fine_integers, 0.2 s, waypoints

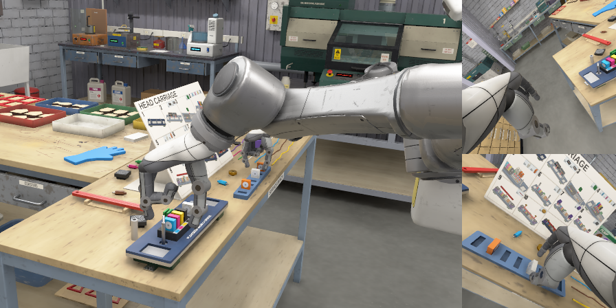R 625 -232 56, 0 0 -100, 100 9 0, 24, tips 14 23 134, 16 80 135, 7 47 80, -11 43 71. L 433 510 229, 0 0 -100, -97 -24 0, 37, tips 13 -14 134, 16 -88 136, 7 -47 80, -11 -43 71. Base. Camera 54 1060 551, 43 -85 -31, -88 -47 5
62543,-23160,5558,-21189,-23162,70,2373,1407,2339,13446,1607,7992,13549,701,4673,8034,-1090,4324,7121,43296,51042,22925,24725,-19376,5,3742,1257,-1369,13363,1645,-8782,13553,687,-4681,7989,-1070,-4342,7127,0,0,0

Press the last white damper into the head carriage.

62508,-23201,4174,-21197,-23161,60,1115,1567,3207,13446,1619,7059,13578,699,4680,8052,-1089,4317,7163,43319,51021,22922,24734,-19362,218,3795,1270,-1308,13366,1617,-8808,13549,688,-4681,7999,-1072,-4341,7136,17,-10,-2
